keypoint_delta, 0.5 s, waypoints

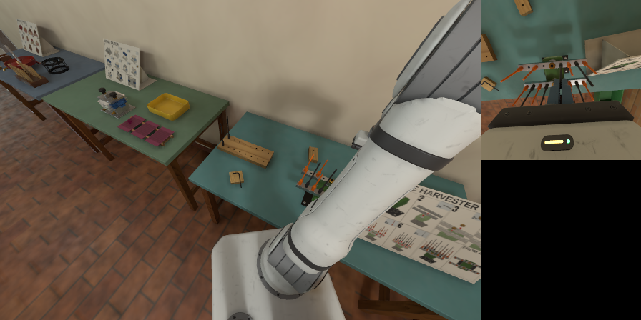R 427 505 385, 1 100 1, 87 0 -50, 3. Base. Camera 807, 0 79 62, 100 0 0

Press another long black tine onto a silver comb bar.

R500498501488500505512499491 B500500500
